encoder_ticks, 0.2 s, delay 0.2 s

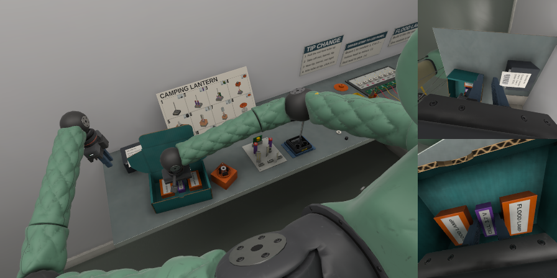R joints 68 1 -99 80 59 -79 96, 706 265 899, 17 -3 -98, 17 98 0, 29. L joints 42 53 -34 90 72 -101 -78, 802 494 1081, -3 -17 -98, 98 -18 0, 20. Torso joints 886. Base. Camera 22 327 1805, 68 -22 -70, -40 -91 -10
2822,2057,924,2963,2716,1154,3138,29,2530,2651,1656,3069,2871,905,1155,20,886,0,0,2048

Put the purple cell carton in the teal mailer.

2825,2058,927,2967,2718,1150,3138,44,2530,2651,1656,3069,2871,905,1155,20,887,0,0,2048
